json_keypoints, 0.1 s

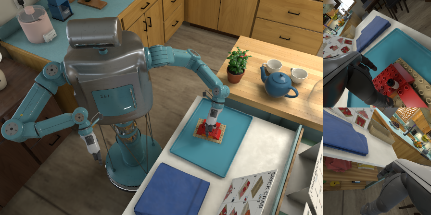R 352 -122 983, 0 0 -100, 99 16 0, 54, tips 15 0 124, 16 95 125, 6 43 74. L 257 467 877, 0 0 -100, -84 54 0, 53, tips 15 0 124, 15 -94 125, 6 -43 74. Base. Camera 1050 115 2130, -62 8 -78, 19 98 -6
{"right": {"points": [351.6, -122.6, 1102.9, 315.3, -128.3, 982.8, 388.6, -116.5, 983.0], "thumb": [15.3, -0.3, 124.1], "index": [15.6, 94.5, 125.0], "middle": [6.2, 43.4, 74.4]}, "left": {"points": [256.6, 466.7, 997.3, 225.7, 486.7, 877.3, 287.4, 447.3, 877.2], "thumb": [14.8, -0.3, 124.2], "index": [14.7, -93.5, 125.1], "middle": [6.0, -43.4, 74.0]}, "base": [0.0, 0.0, 0.000]}

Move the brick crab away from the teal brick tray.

{"right": {"points": [351.7, -122.4, 1102.9, 315.0, -128.0, 982.8, 389.1, -116.2, 983.0], "thumb": [15.3, -0.5, 124.0], "index": [15.6, 95.0, 125.0], "middle": [6.2, 43.4, 74.2]}, "left": {"points": [256.4, 466.8, 993.7, 225.6, 486.7, 873.8, 287.3, 447.3, 873.7], "thumb": [15.5, -0.9, 124.6], "index": [14.6, -93.6, 125.1], "middle": [5.8, -43.7, 73.8]}}
